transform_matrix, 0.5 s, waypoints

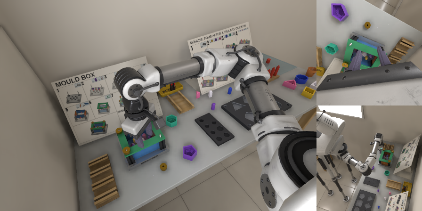R 572 201 155, 1 0 -100, -59 81 0, 45. Base. Camera 237 259 597, 70 -25 -67, -43 -90 -11
matrix: -0.811 -0.585 0.007 0.572 -0.585 0.811 0.002 0.201 -0.007 -0.003 -1.000 0.155; gripper: 0.045
base: 0.000 0.000 0.000

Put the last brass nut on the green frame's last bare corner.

matrix: 0.232 -0.973 0.000 0.522 -0.973 -0.232 -0.002 0.173 0.002 0.001 -1.000 0.111
